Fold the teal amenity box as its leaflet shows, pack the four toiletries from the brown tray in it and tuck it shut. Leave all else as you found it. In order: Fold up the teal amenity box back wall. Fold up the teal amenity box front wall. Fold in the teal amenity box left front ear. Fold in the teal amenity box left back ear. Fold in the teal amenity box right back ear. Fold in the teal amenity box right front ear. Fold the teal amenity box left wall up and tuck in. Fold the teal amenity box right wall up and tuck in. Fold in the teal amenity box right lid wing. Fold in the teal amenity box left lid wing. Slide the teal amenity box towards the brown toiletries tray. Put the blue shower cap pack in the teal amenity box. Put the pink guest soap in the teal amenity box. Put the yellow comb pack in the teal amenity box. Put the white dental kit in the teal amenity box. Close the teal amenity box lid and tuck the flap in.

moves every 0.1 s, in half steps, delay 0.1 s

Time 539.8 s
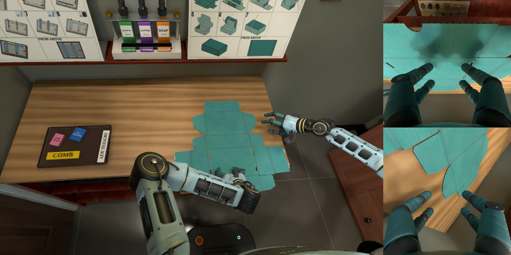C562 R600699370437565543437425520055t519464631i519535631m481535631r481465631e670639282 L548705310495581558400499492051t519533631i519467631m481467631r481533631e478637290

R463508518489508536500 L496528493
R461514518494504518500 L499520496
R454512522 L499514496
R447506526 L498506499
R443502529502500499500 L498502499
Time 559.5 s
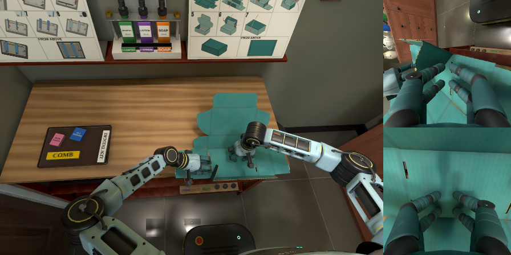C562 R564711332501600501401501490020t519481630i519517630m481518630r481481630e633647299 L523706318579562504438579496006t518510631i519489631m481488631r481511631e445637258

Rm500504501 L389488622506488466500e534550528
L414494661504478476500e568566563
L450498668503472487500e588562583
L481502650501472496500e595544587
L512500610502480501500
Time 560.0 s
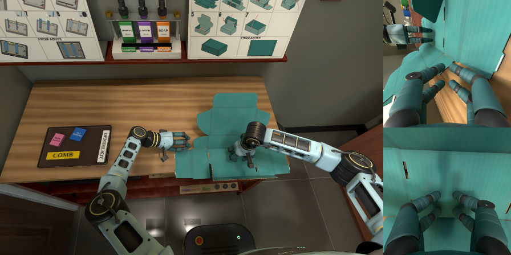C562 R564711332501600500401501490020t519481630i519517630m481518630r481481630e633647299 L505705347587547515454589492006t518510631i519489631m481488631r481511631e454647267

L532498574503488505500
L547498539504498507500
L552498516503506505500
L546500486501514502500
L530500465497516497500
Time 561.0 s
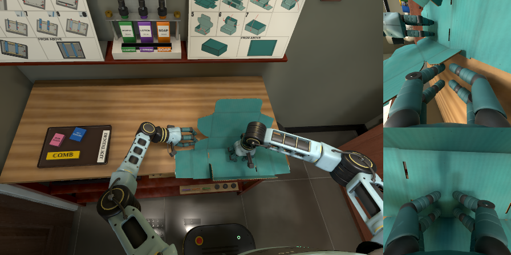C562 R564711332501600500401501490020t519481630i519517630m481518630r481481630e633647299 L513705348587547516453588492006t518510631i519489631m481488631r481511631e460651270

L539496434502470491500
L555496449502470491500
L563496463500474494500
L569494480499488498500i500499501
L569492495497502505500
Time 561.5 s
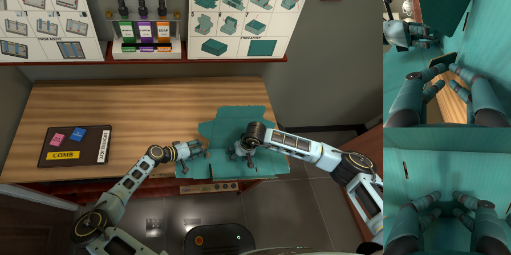C562 R564711332501600500401501490020t519481630i519517629m481518630r481481630e633647299 L523704336583544534459590484005t518510631i519490631m481488631r481511631e448649254

L560490507497520511500
L546492511494532518500
L542496510494536524500m500499501e533480572
L541500508493534531500e536474573
L541504508493528535500e537468571
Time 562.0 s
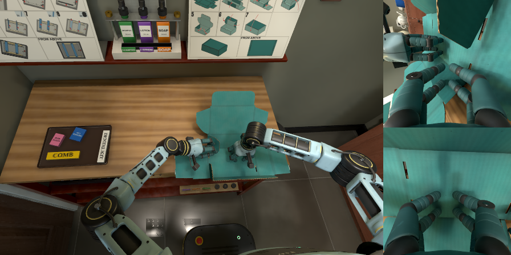C562 R564711332501600500401501490020t519481630i519517629m481518630r481481630e632647299 L534703337582554518447584489006t518510631i519489631m481489631r481511631e452647263

L540506510493520537500r500501500
L535506509495516536500
L531504508498512532500
L520502507499508521500
Lr500501500
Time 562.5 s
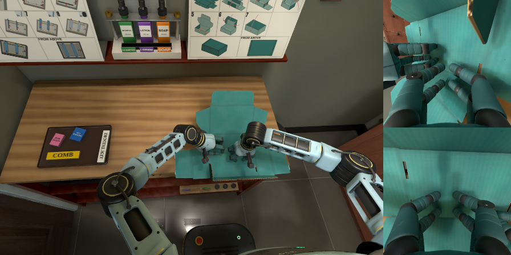C562 R564711332500600500401501490020t519481630i519517629m481518630r481481630e632647299 L542705338567574504426567496006t518510631i519489631m481489631r481511631e462640278

hold
L498498501499500504500t500506500i500494500m500495500r500507500
L481482497498500517500t500513500i500488500m500488500r500516500
L462462495498500532500r500517500
L447440501497500544500t500507500r500515500
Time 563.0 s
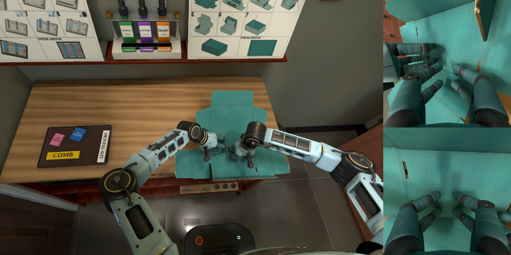C562 R564711332500600500401501490020t519481630i519517629m481518630r481481630e633647299 L540703338562579503421562496021t518519631i519482632m481482631r481519631e462639279

L444428508497500552500
L462430495495500561500r500501500e523420533
L482444478495500567500r500495500e539424539
L498466468495500567500r500494500e553438544
L502486468497500561500e558458541
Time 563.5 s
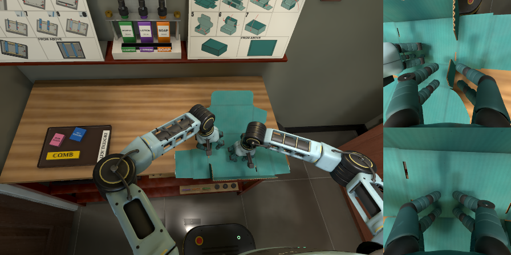C562 R564711332501600500401501490020t519481630i519517629m481518630r481481630e633647299 L531690336523597501403523495030t518523631i519477632m481477631r481527631e463623283

L502498477498500542500e544474528
Re501500502
hold
L500498500499500502500
hold
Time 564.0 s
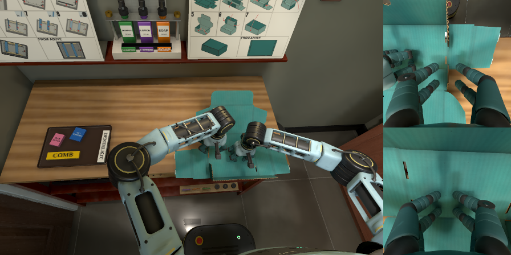C562 R564711332500600500401501490020t519481630i519518630m481518630r481481630e633646299 L530690333500600501400500495030t518523631i519477632m481477631r481524631e470617288

hold
L502522499t500499500i500502499m500502499
L504544499t500496500i500504500m500504500r500496501
L504558499r500496500
L502560499t500498499i500504499m500504499r500497499
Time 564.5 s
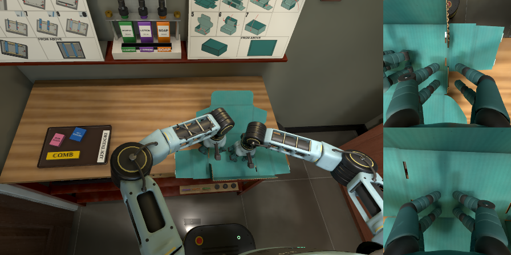C562 R564711332500600500401500490020t519481630i519518630m481518630r481481630e633646299 L531694333500600500400500495026t518521631i519479631m481479631r481522631e471618289

L500556500t500490497i500516495m500515495r500485495
L500552500t500496500i500505500m500505500r500495500
L502536499i500503501m500502501
L502522499t500499502i500500502m500500502r500500502
Lt500497501i500503501m500503501r500498501
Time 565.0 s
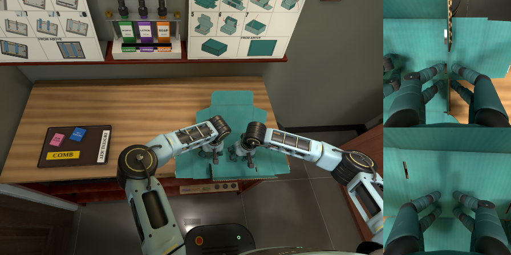C562 R564711332500600500401500490020t519481630i519518630m481518630r481481630e633646299 L531705333500600500400500495012t518515631i519487631m481486630r481515630e473624290

L499504498t500495500i500504500r500496500
Lt500494500i500505500m500504500r500496500
Lt500495500i500505500m500505500r500496500
Lt500495500i500505500m500505500r500496500
Lt500496500m500505500r500496500
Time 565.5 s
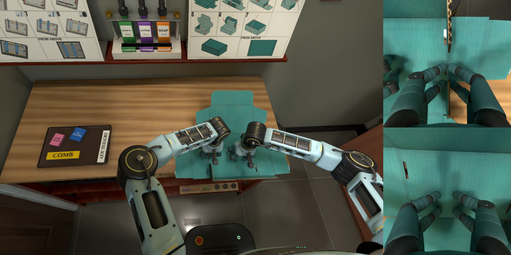C562 R564711332500600500401500490020t519481630i519518630m481518630r481481630e633646299 L530706333500600500400500495000t518508631i519493631m481492631r481510631e473625290

Lt500498499i500503499m500503499r500497499
L502500499t500497498i500505497m500504497r500496498
L502504493
R505510497 L503508487m500504498r500496498
R508496490500504500500t500496501i500505501m500504501r500496501 L502512483
R518482481499508504500t500503501i500498501m500497501r500503501 L502514483
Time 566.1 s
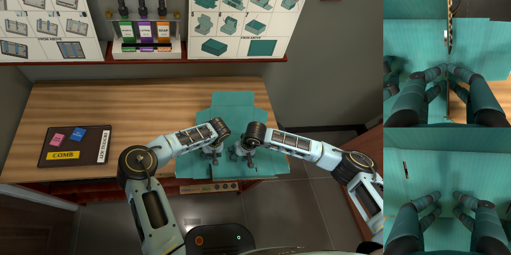C562 R564711332500600500401500490020t519481630i519518630m481518630r481481630e633646299 L531707332500600500400500495000t518507631i519494631m481493630r481509631e473625290

R554470478497508528500t500502500i500496500m500496500r500504500 L502516483
R596466479493504553500t500512496i500482494m500482494r500518493 L502518485
R626472490493502576500t500503501i500498501m500497501r500503501 L503518489502498499500
R633480503492500587500t500502502i500499502m500499502r500501502 L502518493
R630486514493500593500t500500502i500502503m500501503r500498503 L501520496504500501500e504506501
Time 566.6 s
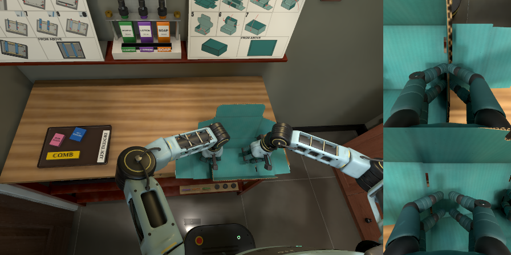C562 R577706329475597498403474494006t519487629i519509628m481510628r481490628e656646290 L531710330500600501400500494000t518507631i519494631m481493631r481509631e472627289

R622492524494502595500t500503499i500496499m500495499r500504499 L499524496504500501500t500494497i500510496m500509496r500491496e507506502
R612500543498510587500t500513494i500481491m500481491r500519491 Lt500486493i500521488m500521488r500479489e507506502
R600506565501516576500t500505499i500494498m500494498r500506498 Lt500478488i500531479m500531479r500469480
R569508592504522555500t500508497i500488494m500487494r500513494 Lr500469479
R533508611503526534500t500497501i500504502m500502501r500498501 L495522497r500470480
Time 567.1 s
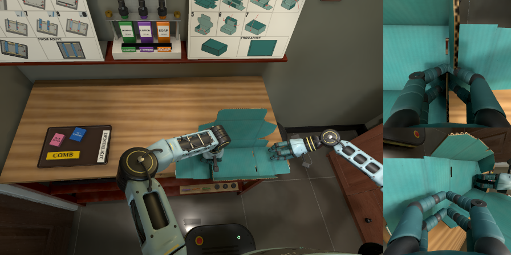C562 R602704335420560496440420499000t519492629i519505628m481506629r481494629e675648270 L532711329500600503400500494000t518506630i519496629m481495630r481508630e473626289

R493504617503522518500t500496502i500506503m500505502r500495502
R466502610502514506500m500506502
R466498575m500504502
R479498538m500502501
R495498514502504499500
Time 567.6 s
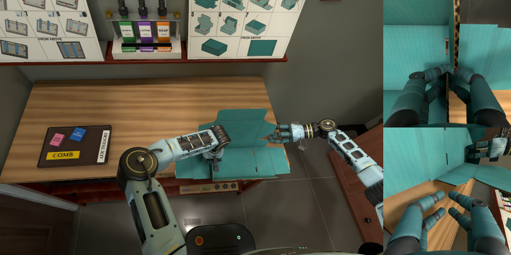C562 R602704357412547507454412504006t519489631i519510631m481510631r481489630e660654282 L531711329500600503400500494000t518506630i519496629m481495630r481508630e473626289

hold
hold
hold
R498500501
R497502503
hold
